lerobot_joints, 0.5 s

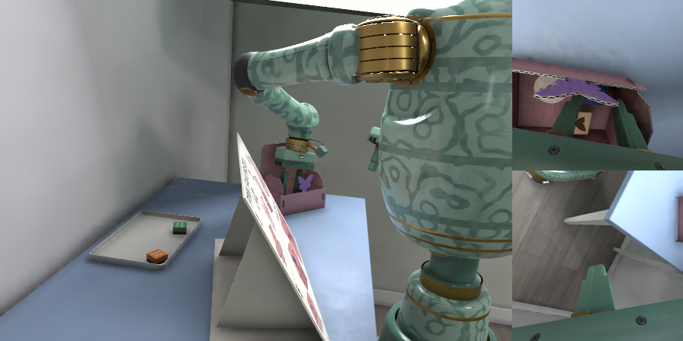R joints 67 50 -83 88 114 -72 49, 477 -219 80, -2 42 -91, -3 91 42, 0. L joints 85 22 -113 88 108 -90 98, 438 140 54, -9 19 -98, -2 98 19, 39. Torso joints 378. Base. Camera -517 836 467, 82 -50 -29, -51 -86 5
{"right_j1.pos": 66.8, "right_j2.pos": 49.5, "right_j3.pos": -82.9, "right_j4.pos": 88.0, "right_j5.pos": 114.4, "right_j6.pos": -72.2, "right_j7.pos": 49.0, "right_grip.pos": 0, "left_j1.pos": 84.7, "left_j2.pos": 21.7, "left_j3.pos": -112.9, "left_j4.pos": 88.0, "left_j5.pos": 108.0, "left_j6.pos": -89.7, "left_j7.pos": 98.2, "left_grip.pos": 36, "t1.pos": 377.5, "forward.pos": 0.0, "left.pos": 0.0, "turn_left.pos": 0.0}

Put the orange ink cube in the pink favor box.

{"right_j1.pos": 66.8, "right_j2.pos": 49.5, "right_j3.pos": -82.9, "right_j4.pos": 88.1, "right_j5.pos": 114.3, "right_j6.pos": -72.2, "right_j7.pos": 49.2, "right_grip.pos": 0, "left_j1.pos": 96.7, "left_j2.pos": 27.6, "left_j3.pos": -111.2, "left_j4.pos": 98.3, "left_j5.pos": 118.9, "left_j6.pos": -96.6, "left_j7.pos": 102.3, "left_grip.pos": 36, "t1.pos": 377.6, "forward.pos": 0.0, "left.pos": 0.0, "turn_left.pos": 0.0}
